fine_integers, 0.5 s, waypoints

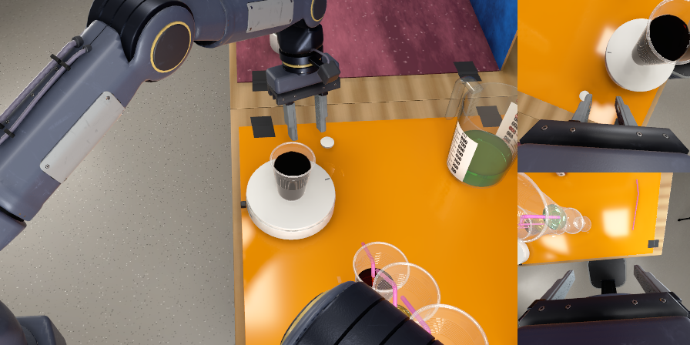R 445 7 1074, 0 0 -100, 0 -100 0, 110. L 495 584 825, 8 -27 -96, -95 -32 1, 42. Camera 395 -80 1575, 1 61 -79, 100 -4 -2
44534,731,107387,31401,-9,-20,11000,49454,58402,82451,23952,-17211,3387,4217

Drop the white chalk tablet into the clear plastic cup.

44547,738,107372,31408,-9,-20,11000,53782,59739,80581,24767,-17399,2158,4217
